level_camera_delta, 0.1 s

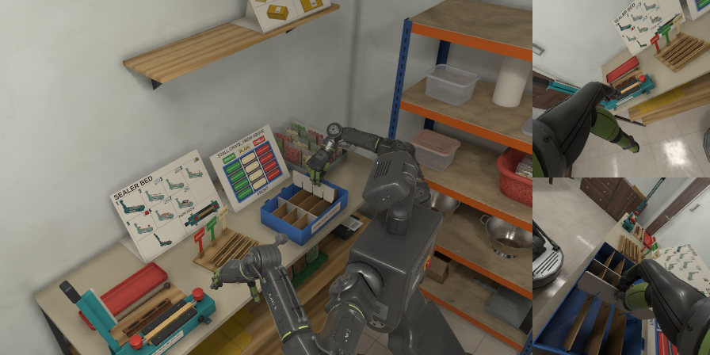R 174 1206 1566, -9 99 -10, -68 -13 -73, 0, tips 15 41 124, 23 52 125, 7 53 125, -10 38 58, -22 41 52. L -109 1016 851, 0 100 0, 82 0 -58, 96, tips 15 12 123, 21 -106 124, 4 -106 125, -13 -107 122, -28 -104 102. Base. Camera 1361, -2 60 80, 100 4 0

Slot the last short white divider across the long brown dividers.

R500509499500500499500t505535480i495480490m497483489r500500500l500500500 L500500500 B500500500
